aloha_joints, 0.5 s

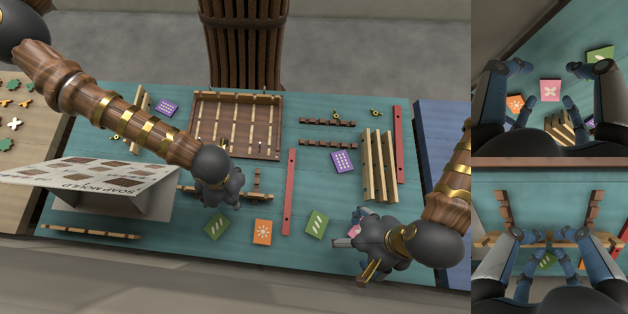R joints 17 76 -109 83 77 -70 26, 672 21 880, 0 0 -100, 71 71 0, 31, tips 0 -25 179, 26 0 179, 0 25 179, -25 0 179. L joints 48 72 -103 66 78 -71 120, 775 424 869, 0 0 -100, 15 -99 0, 94, tips 0 57 179, 57 0 179, 0 -57 179, -57 0 179. Torso joints 462. Base. Camera 804 115 1604, -32 -9 -94, -11 99 -6
[0.844, 1.262, -1.794, 1.159, 1.360, -1.244, 2.103, 0.48, 0.000, 0.057, 0.179, 0.057, 0.000, 0.179, 0.000, -0.057, 0.179, -0.057, 0.000, 0.179, 0.298, 1.327, -1.909, 1.457, 1.347, -1.216, 0.457, 0.16, 0.000, -0.025, 0.179, 0.026, 0.000, 0.179, 0.000, 0.025, 0.179, -0.025, 0.000, 0.179, 0.462, 0.000, 0.000, 0.000]

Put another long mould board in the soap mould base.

[0.844, 1.261, -1.794, 1.157, 1.360, -1.243, 2.102, 0.48, 0.000, 0.057, 0.179, 0.057, 0.000, 0.179, 0.000, -0.057, 0.179, -0.057, 0.000, 0.179, 0.292, 1.327, -1.922, 1.450, 1.349, -1.201, 0.459, 0.16, 0.000, -0.025, 0.179, 0.026, 0.000, 0.178, 0.000, 0.026, 0.178, -0.025, 0.000, 0.179, 0.463, 0.000, 0.000, 0.000]
